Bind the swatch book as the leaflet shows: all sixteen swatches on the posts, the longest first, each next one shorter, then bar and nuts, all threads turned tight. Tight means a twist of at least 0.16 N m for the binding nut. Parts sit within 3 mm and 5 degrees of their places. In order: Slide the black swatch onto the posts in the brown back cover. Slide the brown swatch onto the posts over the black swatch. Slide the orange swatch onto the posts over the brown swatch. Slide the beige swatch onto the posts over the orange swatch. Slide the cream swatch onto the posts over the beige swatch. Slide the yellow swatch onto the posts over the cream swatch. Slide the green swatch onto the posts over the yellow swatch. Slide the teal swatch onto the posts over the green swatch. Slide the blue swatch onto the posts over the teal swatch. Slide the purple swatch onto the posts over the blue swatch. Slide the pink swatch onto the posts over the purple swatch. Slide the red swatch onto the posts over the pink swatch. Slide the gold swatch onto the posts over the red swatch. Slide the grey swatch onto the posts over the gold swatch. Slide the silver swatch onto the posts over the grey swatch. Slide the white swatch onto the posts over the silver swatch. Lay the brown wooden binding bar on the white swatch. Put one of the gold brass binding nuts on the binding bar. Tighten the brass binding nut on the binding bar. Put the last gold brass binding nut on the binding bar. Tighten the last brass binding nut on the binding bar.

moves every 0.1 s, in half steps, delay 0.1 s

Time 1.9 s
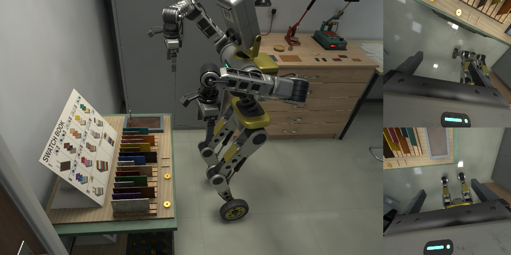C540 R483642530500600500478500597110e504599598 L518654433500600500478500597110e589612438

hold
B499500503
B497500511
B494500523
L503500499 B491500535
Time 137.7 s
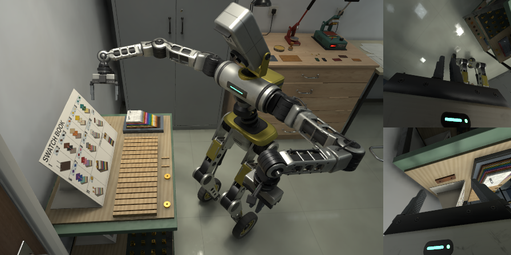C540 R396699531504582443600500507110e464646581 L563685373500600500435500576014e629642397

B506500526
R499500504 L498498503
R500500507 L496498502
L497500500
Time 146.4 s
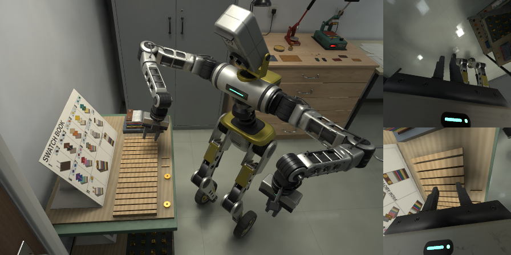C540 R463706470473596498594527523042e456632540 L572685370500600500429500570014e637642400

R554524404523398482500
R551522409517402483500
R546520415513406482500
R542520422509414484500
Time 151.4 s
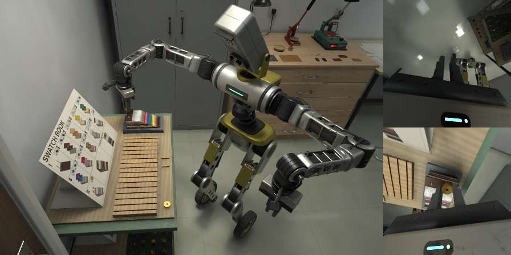C540 R429699519500600500443500582025e463647583 L572685370500600500429500570014e637643400

R498500499502500501500
hold
hold
R506500502
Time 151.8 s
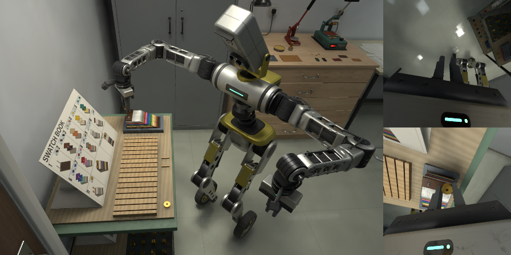C540 R428699520499600500442500582025e463647583 L572685370500600500429500570014e637643400

R511500505
R514500508
R513502509
R510504507
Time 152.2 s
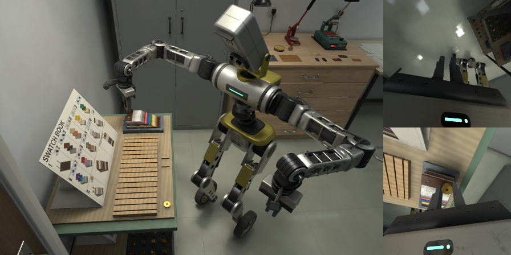C540 R430699521499600500442500582025e464648585 L572685370500600500429500570014e637643400

R506508505
R503510502
R502510501
R500510500
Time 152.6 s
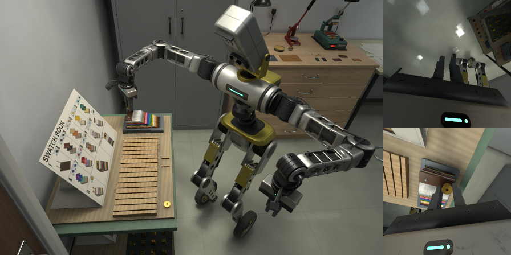C540 R431700522499600500442500582025e465649586 L572685370500600500429500570014e637643400

R500510500
R500508500
R500506500
hold
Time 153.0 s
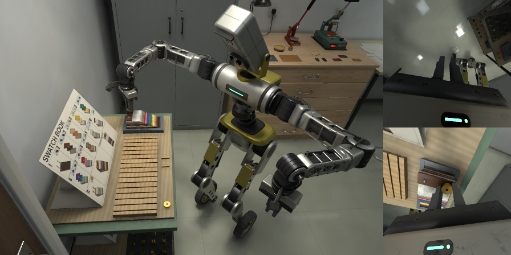C540 R431702522499600500442500582025e465649586 L572685370500600500429500570014e637643400

R500502500500500500500
hold
hold
R500502500500532500500
R500502500500566500500
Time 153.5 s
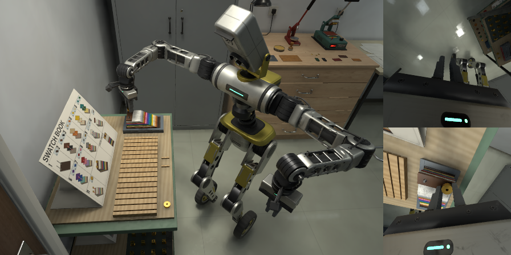C540 R431702522499600500445500583025e465649586 L572685370500600500429500570014e637643400

R500502500500592500500
R500502500500608500500e503494500
R500502500500616500500
R498502499500616500500
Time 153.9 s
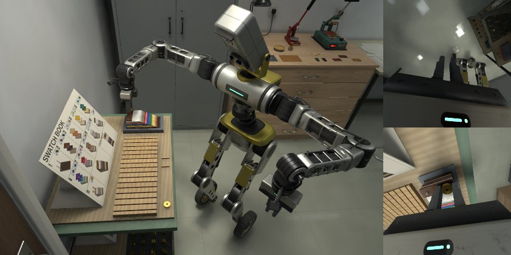C540 R431702522499600500513500599025e465649586 L572685370500600500429500570014e637642400

R498502499500616500500
R498502499499616502500
R498502499500616500500
R498502499500616500500
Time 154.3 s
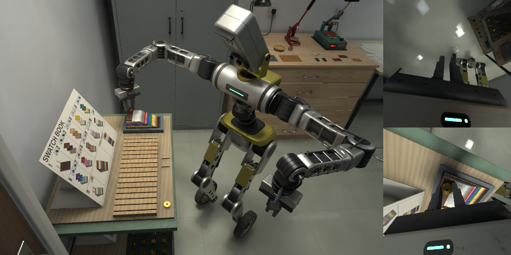C540 R431703522500600501584500555025e465649586 L572685370500600500429500570014e637642400

R498502499499616502500
R498502499499616502500e503494500
R498502499500616500500
R498502499500616500500
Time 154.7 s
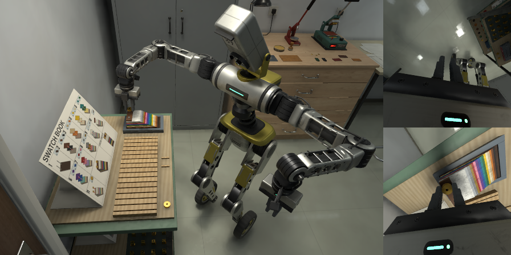C540 R431703522500600501596500472025e465649586 L572685370500600500429500570014e637642400

R498502499500618500500
R498502499500618500500
R498502499500616500500
R498502499500616500500
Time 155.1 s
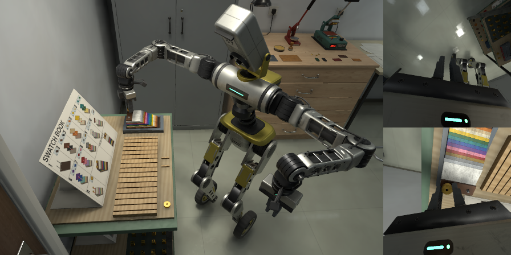C540 R431703522501600500540500408025e465649586 L573685370500600500429500570014e637642400

R500502500502616501500
R500502500502616501500e502496501
R500502500500616500500
R500502500500616500500
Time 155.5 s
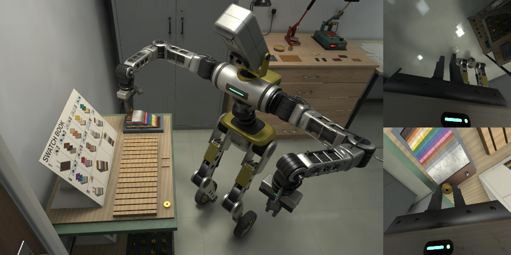C540 R431703522500600500456500410025e465649586 L572685370500600500429500570014e637642400

R500502500500616500500
R500502500500614500500
R500502500500600500500
R500502500500580500500
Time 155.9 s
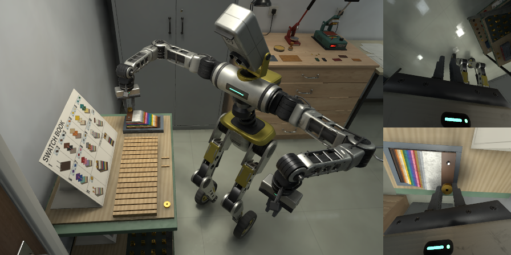C540 R431703522500600500404500473025e465649586 L572685370500600500429500570014e637642400

R500502500500548500500
R500502500500512500510
R500502500500470500500
R500502500500434500500
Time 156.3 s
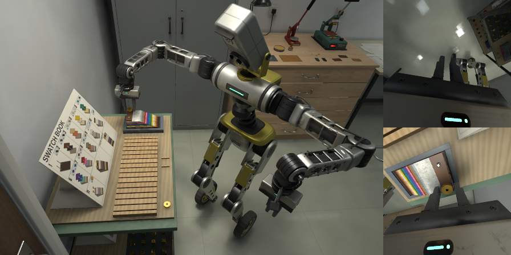C540 R431703522500600500400500498035e465649586 L572685370500600500429500570014e637642400

R500500500500406500500e500492500 Le499500502
R500498500500390500500
R498498499500382500500
R500502500500380500500
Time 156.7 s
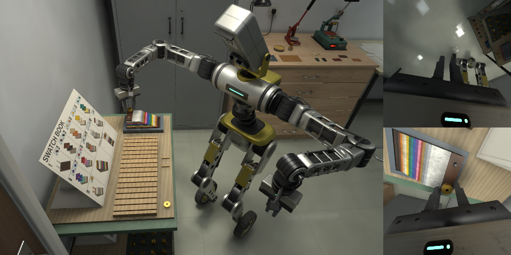C540 R431703522500600500426500433035e465648586 L572685370500600500429500570014e637642400

R500500500500380500500
R502498501500382500500
R500500500500382500500
R500500500500380500500
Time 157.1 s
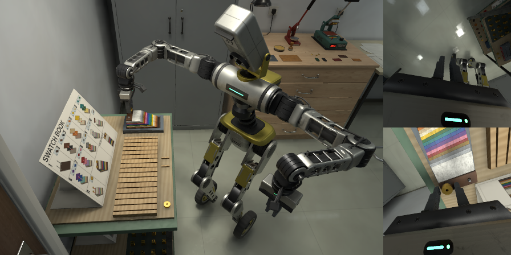C540 R431703522501600500506500400035e465649586 L572685370500600500429500570014e637642400

R500500500500380500500
R500500500500380500500e502494501
R499500502500380500500 Le498504499
R500500500500380500500
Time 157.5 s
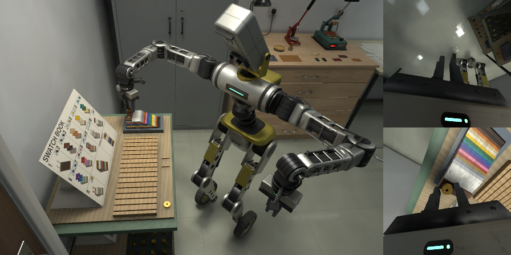C540 R431703522500600501582500442035e465649586 L572685370500600500429500570014e637642400

R500500500500382500500e502498501
R500498500500382500500
R500500500500380500500
R500502500500380500500
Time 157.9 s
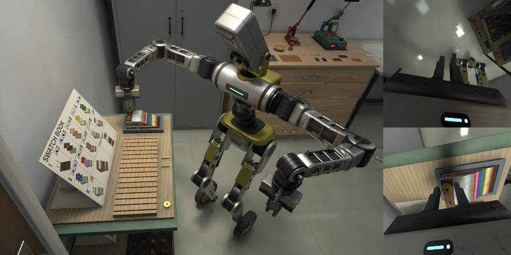C540 R431703522499600501596500527035e465648586 L572685370500600500429500570014e637642400

R498500499500380500500
R500500500500380500500
R500498500500380500500
R500500500501382498500
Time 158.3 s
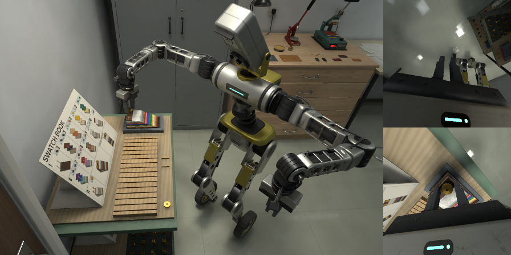C540 R431703522499600500539501592035e465649586 L572685370500600500429500570014e637642400

R500500500501382498500
R500500500500382500500e500494500 Le499500502
R500500500500396500500
R500498500500418500500
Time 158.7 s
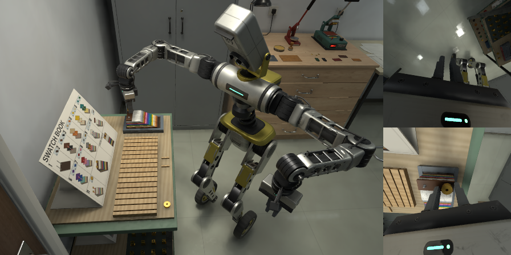C540 R431703522499600500455500589035e465649586 L572685370500600500429500570014e637642400

R500500500500452500500
hold
R500500500500498500500
hold
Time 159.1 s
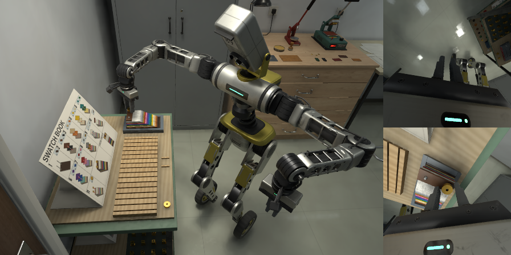C540 R431703522500600499431500572035e465649586 L572685370500600500429500570014e637642400

R500500500500506500483
R500500500500534500500
R500500500500566500500
R500500500500594500500
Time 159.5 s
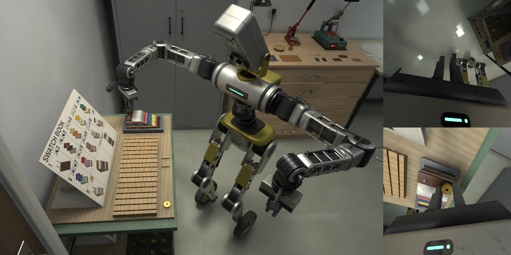C540 R431703522500600499444500583025e465649586 L572685370500600500429500570014e637642400

R500500500500610500500
R500500500500618500490
R500500500500620500500
R500500500500620500500e498494499 Le499500502
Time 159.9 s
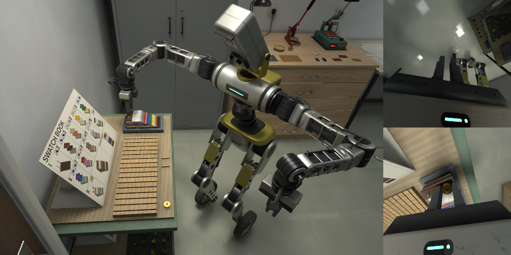C540 R431703522499600500522500597025e465649586 L572685370500600500429500570014e637642400

R500500500500618500500
R500500500500620500500
R500500500500620500500
R500500500500620500500
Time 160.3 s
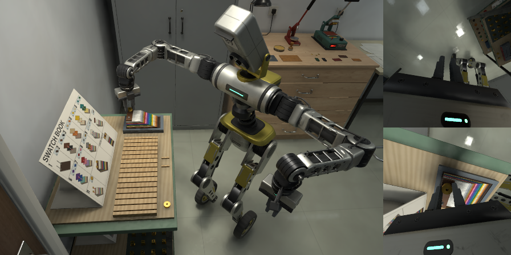C540 R431703522500600500590500544025e465649586 L572685370500600500429500570014e637642400

R500500500500620500500
R502500501500620500500
R502500501500620500500e501496498
R502500501500618500500
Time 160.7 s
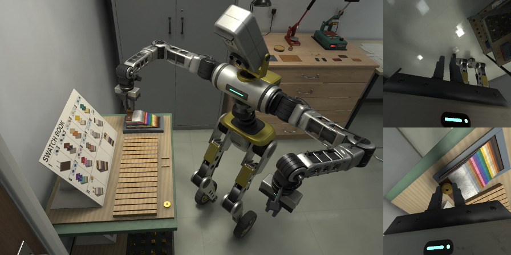C540 R431703522500600501590500457025e465649586 L572685370500600500429500570014e637642400

R502500501500618500500
R500500500500620500500
R500500500500620500500
R500500500500620500500
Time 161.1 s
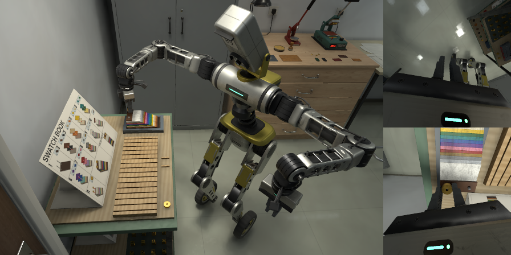C540 R431703522500600500524500403025e465649586 L572685370500600500429500570014e637642400

R500500500500620500500e503494500
R500500500500620500500
R500500500500620500500
R500500500500620500500
